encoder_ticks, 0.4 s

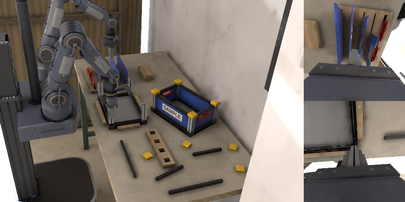R joints -4 15 -5 133 -33 36 27, 315 -225 67, 0 0 -100, -1 -100 0, 24. L joints -10 20 -17 102 -17 57 -87, 440 278 146, 0 0 -100, -100 0 0, 0. Torso joints 503. Base. Camera 6 -1636 1086, 29 79 -54, 95 -32 4
2004,2223,1990,3558,1676,2461,2351,24,1932,2281,1850,3210,1858,2699,1058,0,503,0,0,2048

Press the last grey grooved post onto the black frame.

2005,2285,1964,3567,1630,2388,2389,0,1932,2280,1850,3210,1858,2699,1058,0,503,0,0,2048
